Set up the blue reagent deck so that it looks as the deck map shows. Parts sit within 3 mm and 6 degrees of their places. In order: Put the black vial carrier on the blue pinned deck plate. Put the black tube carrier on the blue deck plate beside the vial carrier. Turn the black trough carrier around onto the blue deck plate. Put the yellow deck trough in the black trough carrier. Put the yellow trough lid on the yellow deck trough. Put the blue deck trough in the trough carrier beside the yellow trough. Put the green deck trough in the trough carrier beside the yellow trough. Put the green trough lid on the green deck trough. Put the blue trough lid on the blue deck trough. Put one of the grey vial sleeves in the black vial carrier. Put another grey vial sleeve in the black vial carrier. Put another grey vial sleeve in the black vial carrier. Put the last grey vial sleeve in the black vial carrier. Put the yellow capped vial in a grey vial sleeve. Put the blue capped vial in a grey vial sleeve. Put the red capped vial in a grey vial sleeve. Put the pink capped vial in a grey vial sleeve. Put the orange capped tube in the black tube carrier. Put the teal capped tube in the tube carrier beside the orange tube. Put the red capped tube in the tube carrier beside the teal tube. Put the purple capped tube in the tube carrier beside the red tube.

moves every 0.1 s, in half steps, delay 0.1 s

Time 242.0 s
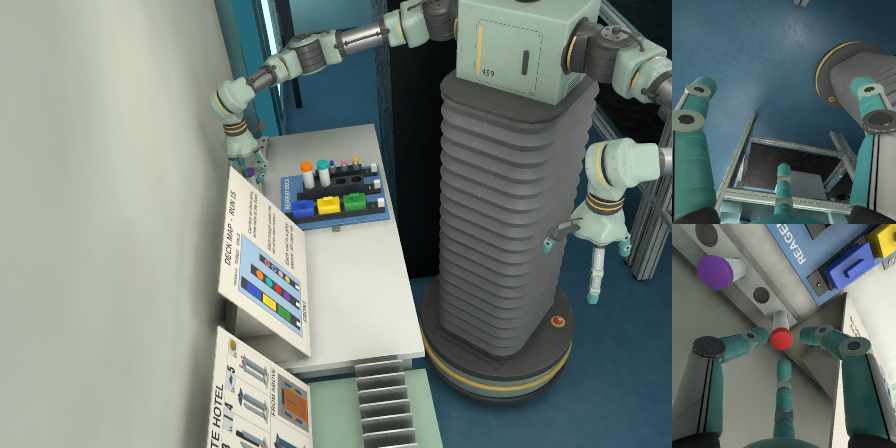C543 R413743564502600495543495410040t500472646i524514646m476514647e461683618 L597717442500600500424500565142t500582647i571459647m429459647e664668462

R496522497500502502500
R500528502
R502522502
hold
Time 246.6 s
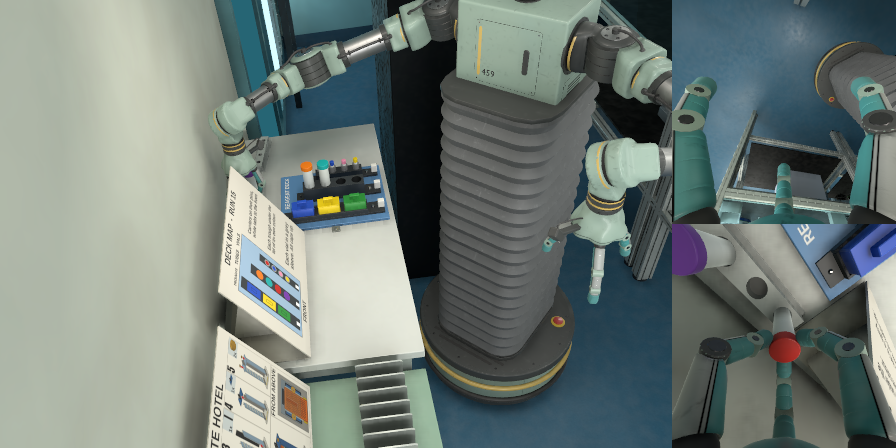C543 R410754561501600495542495409028t500478646i520511646m481511646e463689611 L597717442500600500424500565142t500582647i571459647m429459647e664668462

R507400505
R516380516
R532376528
R554386542
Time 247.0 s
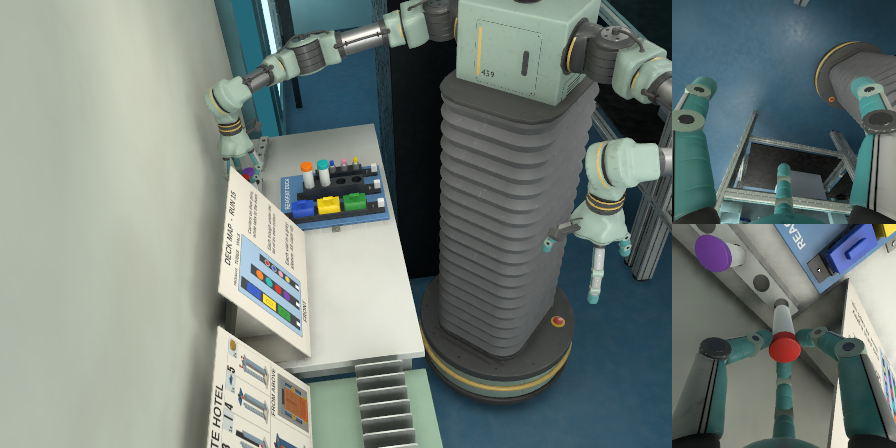C543 R412737562500600494541495409028t500478646i520511646m481511646e461681615 L597717442500600500424500565142t500582647i571459647m429459647e664669462

R572400547
R593422549
R609442549
R621466548
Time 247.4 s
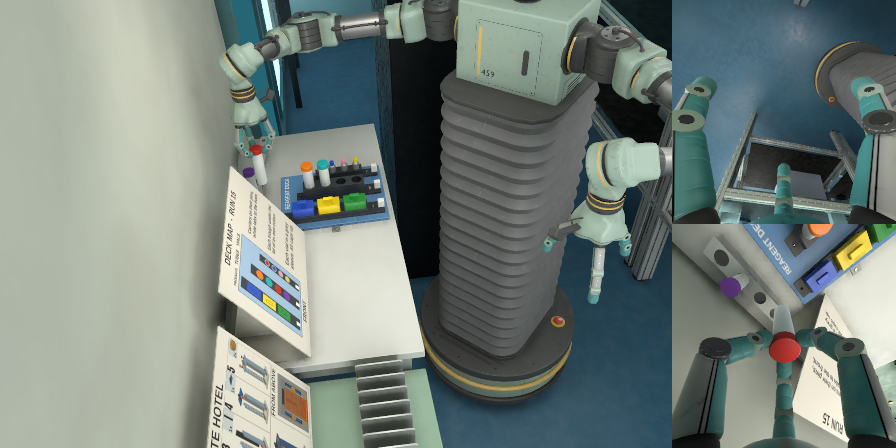C543 R424720570499600494541495409028t500478646i520511646m481511646e461673631 L597716442500600500424500565142t500582647i571459647m429459647e664669462

R625484547
R629496547502500498500
R629500547
R629498547
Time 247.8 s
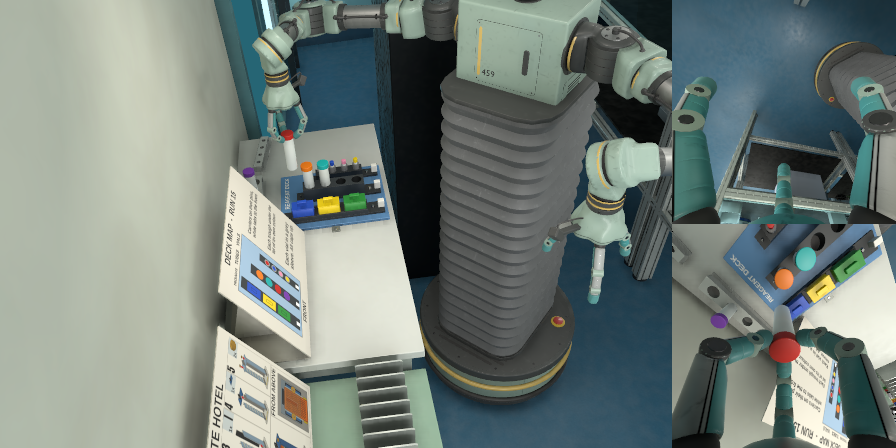C543 R446718578499600495541496409028t500478646i520511646m481511646e464670647 L597717442500600500424500565142t500582647i571459647m429459647e664669462

R627498547
R616498544
R599500538
R568502528
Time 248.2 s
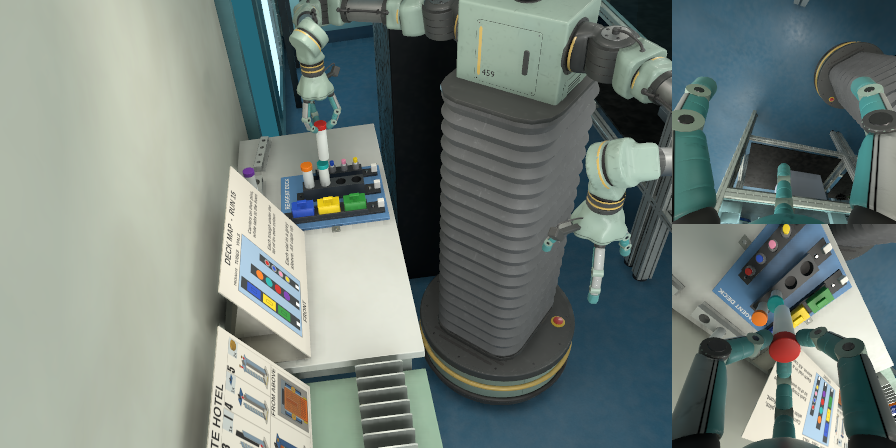C543 R467717585499600495541496409028t500478646i520511646m481511646e468668657 L597716442500600500424500565142t500582647i571459647m429459647e664669462

R538508517
R515528506
R504554503
R502584502
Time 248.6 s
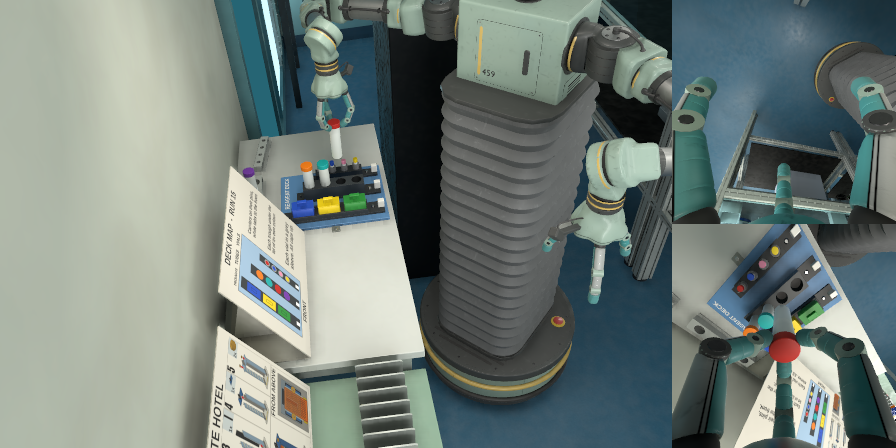C543 R474721588500600495541496409028t500478646i520511646m481511646e470668661 L597717442500600500424500565142t500582647i571459647m429459647e664669462

R502598502
R502586502i491494496
R502562502
R502530502
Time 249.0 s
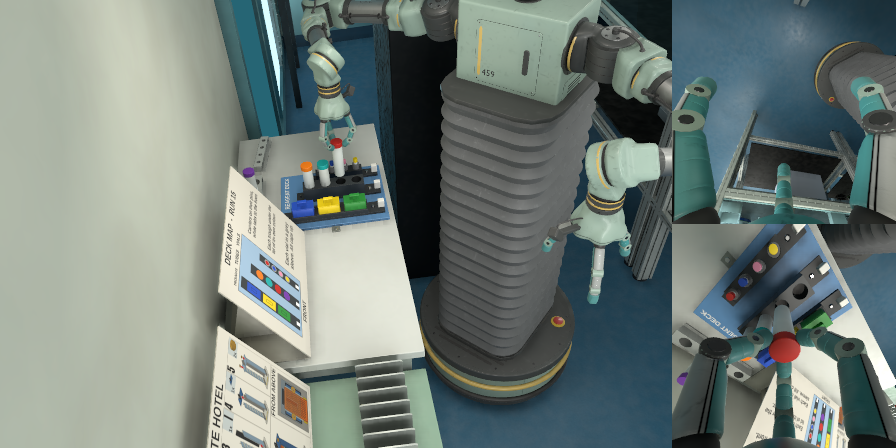C543 R474737588500600496541496409028t500478646i520511646m481511646e470672661 L597717442500600500424500565142t500582647i571459647m429459647e664669462

R502512502
hold
hold
hold
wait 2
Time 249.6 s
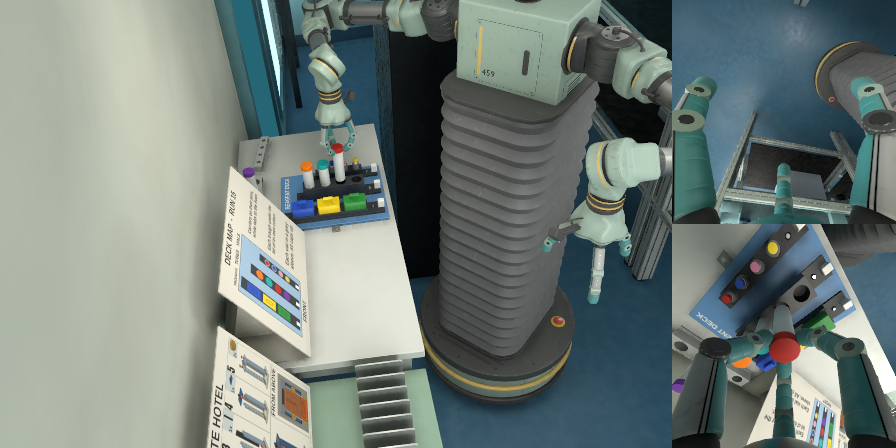C543 R474740588500600495541496409028t500478646i520511646m481511646e470673661 L597717442500600500424500565142t500582647i571459647m429459647e664669462

hold
R500496500
hold
hold
R502498502
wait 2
R502500502500502500500
R500502502500502498500
R500504502502502498500
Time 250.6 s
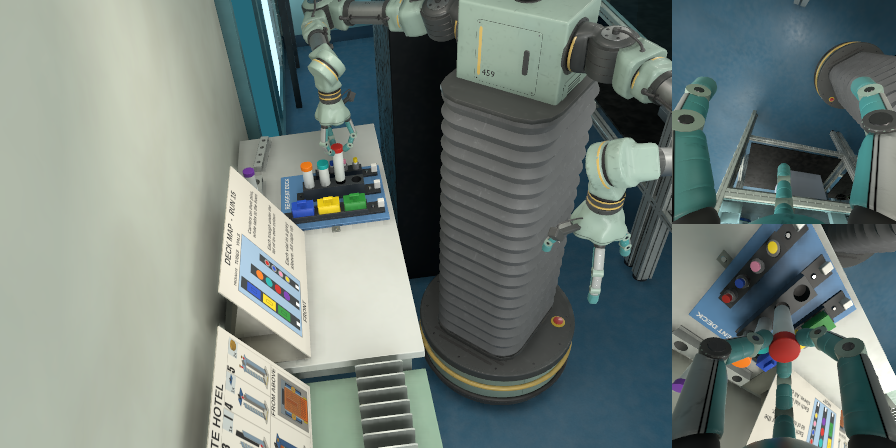C543 R474740588500600495541496409028t500478646i520511646m481511646e470673661 L597717442500600500424500565142t500582647i571459647m429459647e664669462

R500506502
R502510502
R502512502
R502512502
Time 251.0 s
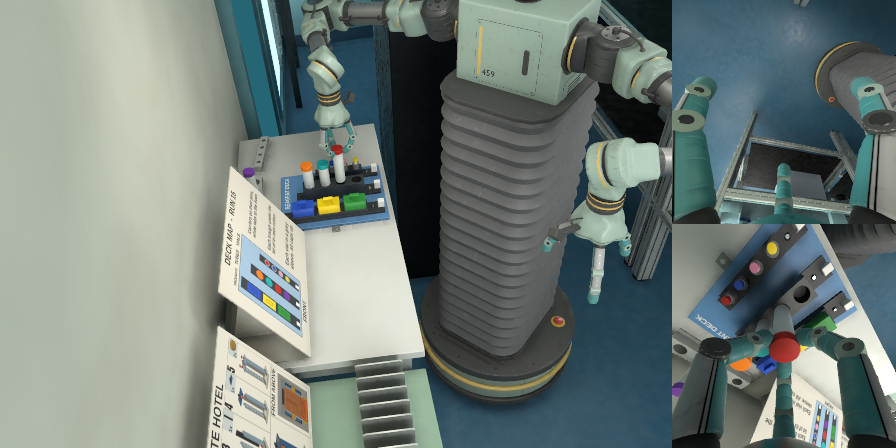C543 R474741588501600496540496409028t500478646i520511646m481511646e470674660 L597717442500600500424500565142t500582647i571459647m429459647e664669462

R500510502
R500510502
R502510502
R502510502
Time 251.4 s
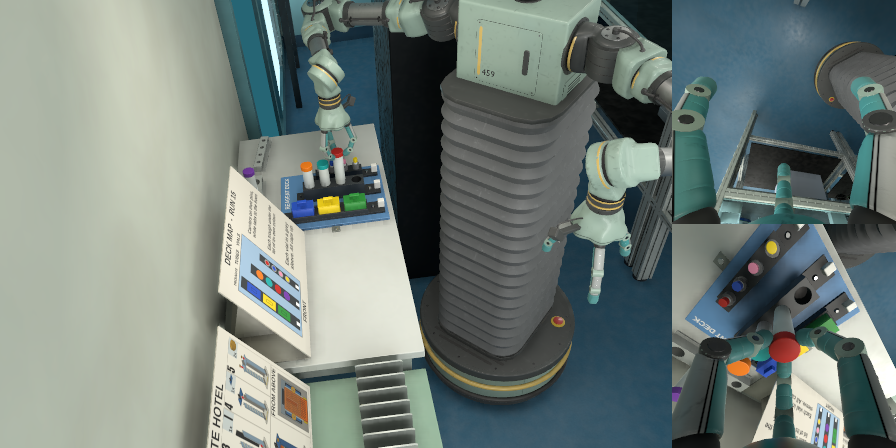C543 R474744588501600496540496409028t500478646i520511646m481511646e470674660 L597717442500600500424500565142t500582647i571459647m429459647e664669462

R502510502
R502510502
R502512502
R502512502
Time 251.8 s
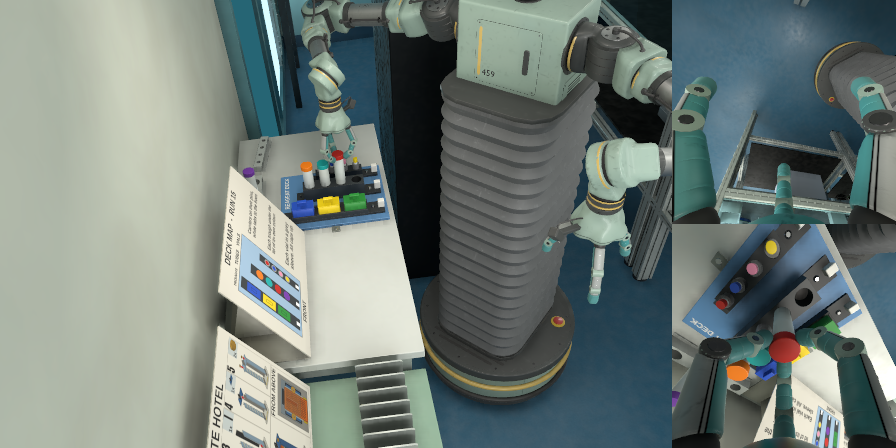C543 R474746588501600496540496409028t500478646i520511646m481511646e470675660 L597717442500600500424500565142t500582647i571459647m429459647e664669462

R500512502
R502510502
R500510502
R502510502
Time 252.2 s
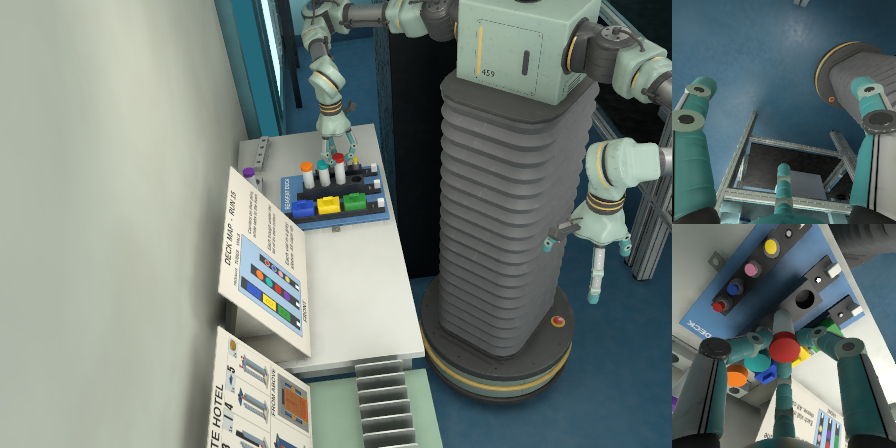C543 R474749588501600496540496409028t500478646i520511646m481511646e470676660 L597717442500600500424500565142t500582647i571459647m429459647e664669462

R502510502
R502510502
R502510500
R500508500
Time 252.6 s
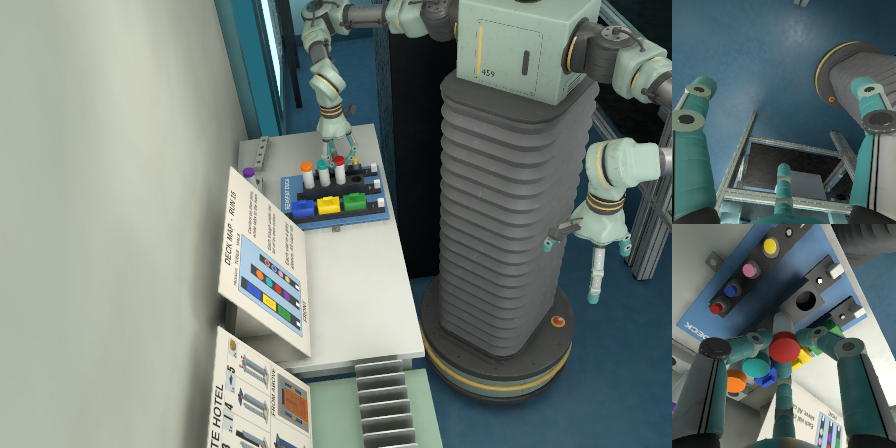C543 R474751588501600496540496409028t500478646i520511646m481511646e470677659 L597717442500600500424500565142t500582647i571459647m429459647e664669462

R502504502
hold
hold
hold
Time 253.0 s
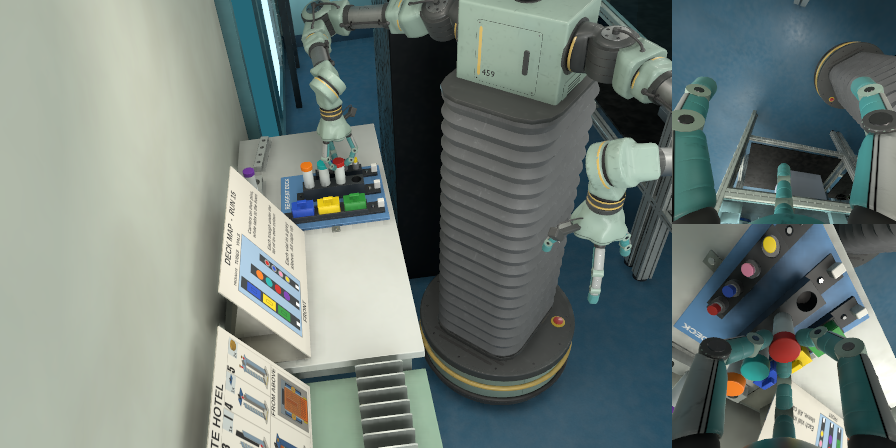C543 R474752588501600496540496409028t500478646i520511646m481511646e470677659 L597717442500600500424500565142t500582647i571459647m429459647e664669462

Rt500505498i493496497m506496498
R500496502t500502499i497499499m502499499
Rt500499500i501500500m499500500
R500492502t500498500i502501500m498501500
R502480502t500497500i503501500m498502500
R498466500t500497500i502501500m498501500
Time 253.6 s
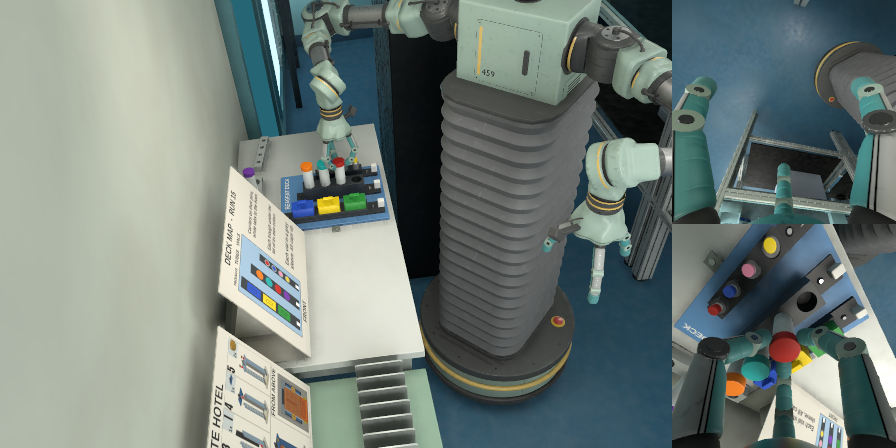C543 R474752588501600496540496409032t500476646i521512646m479512647e470677659 L597717442500600500424500565142t500582647i571459647m429459647e664669462

R484452500t500498500m498501500
R460450501i501501500m498501500
R426462503t500499500
R398480505
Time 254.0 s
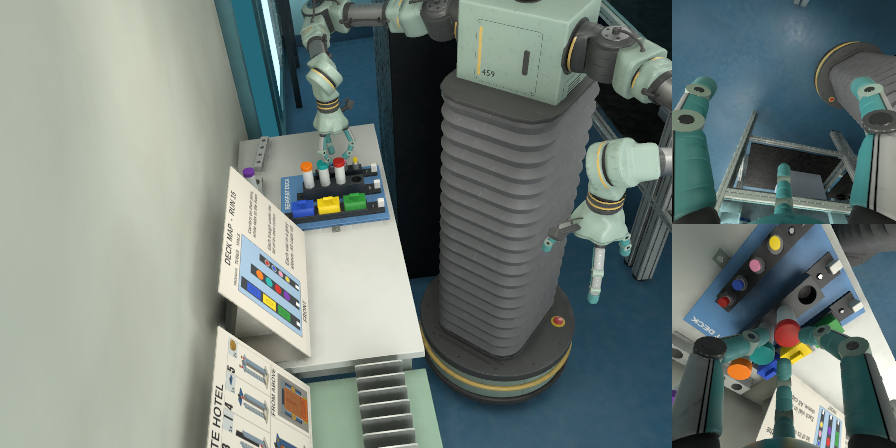C543 R471745588501600496540496409037t500473646i523513646m477513647e470675660 L597717442500600500424500565142t500582647i571459647m429459647e664669462

R377492503502500500500
R371498504m499500500e486504469
R369498502504500501500e480504456
R367498502e480508450
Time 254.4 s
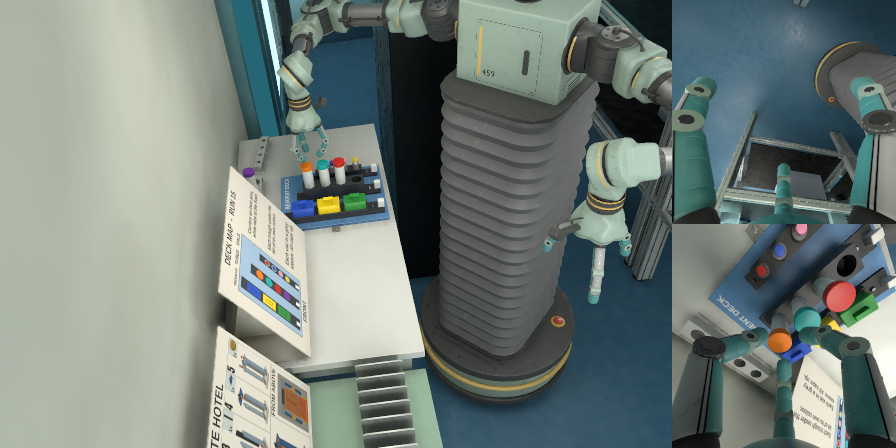C543 R451743589502600497540496409039t500473646i524513646m476514647e469674658 L597717442500600500424500565142t500582647i571459647m429459647e664669462

R368498504504498503500i500501500
R370498504
R373502504
R383510502502500504500
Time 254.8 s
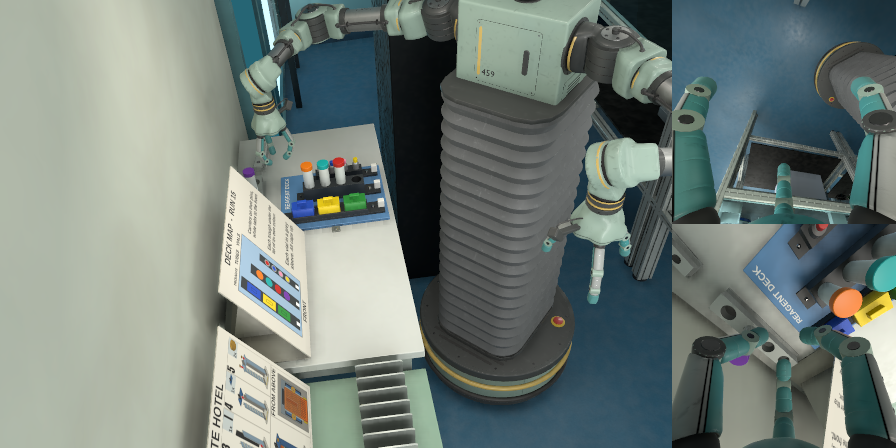C543 R427743589502600499541498409039t500473646i524514646m476514647e465676649 L597717442500600500424500565142t500582647i571459647m429459647e664669462

R408520503
R438526502
R468522502
hold
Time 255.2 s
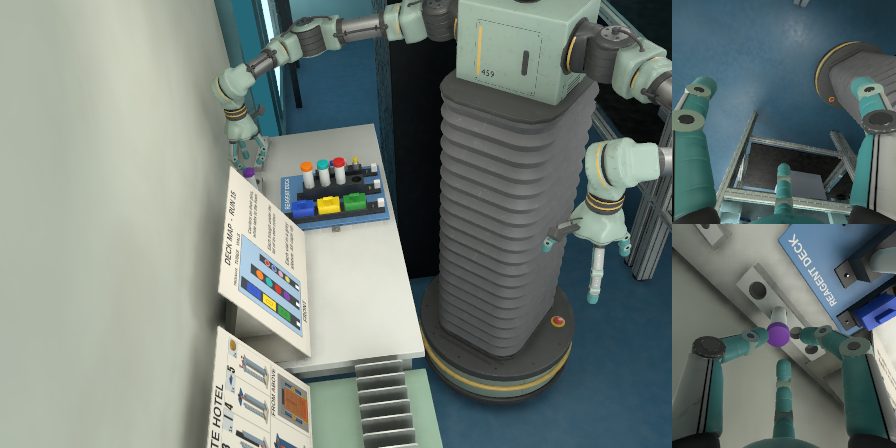C543 R409746590501600500541499409039t500473646i524514646m476514647e462680636 L597717442500600500424500565142t500582647i571459647m429459647e664669462

hold
hold
hold
R504504500
